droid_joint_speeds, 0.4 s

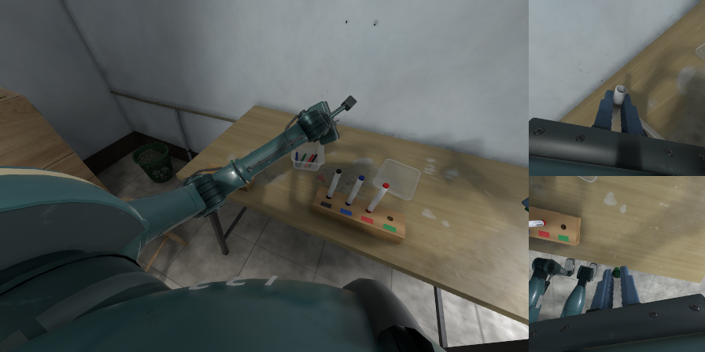R joints 110 52 -103 89 -77 93 -170, 497 -301 222, -1 0 -100, 44 -90 -1, 12. L joints 48 13 -39 81 2 -55 -13, 707 97 166, 92 -10 -39, -37 -61 -70, 13. Torso joints 287. Base. Camera 101 36 496, 62 31 -72, 45 -89 0

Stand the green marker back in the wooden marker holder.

[0.00, 0.00, 0.00, 0.00, 0.00, 0.00, 0.00, 1.00, -0.20, -0.37, 0.00, 0.47, -0.35, -0.48, 0.58, 1.00, -0.001, 0.000, 0.000, 0.000]
